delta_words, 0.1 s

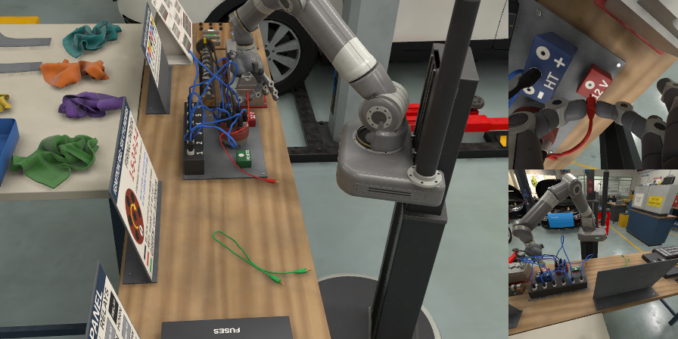R 13 1077 1852, 8 99 -11, 83 0 56, 7, tips 0 -19 157, 30 95 176, 0 11 160, -30 97 176. Base. Camera 1171, 2 60 80, 100 -3 0

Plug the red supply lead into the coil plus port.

R left 1 up 4 away 7 cw 8 close 7t500509496i500500500m500484490r500500500 B500500500
